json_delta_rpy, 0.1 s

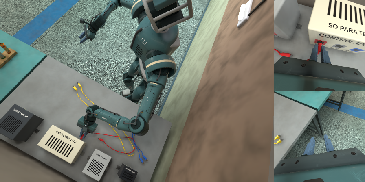R 478 -217 146, 67 8 -74, 11 -99 0, 31. L 506 465 55, 40 54 -74, 81 -59 0, 11. Base. Camera 364 585 1091, -23 -34 -91, -97 16 18

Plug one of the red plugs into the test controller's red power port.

{"left": {"position": {"x": 1.4, "y": 1.8, "z": -0.4}, "rotation": {"roll": 0.3, "pitch": -0.2, "yaw": 0.0}, "grip": 0.00}}
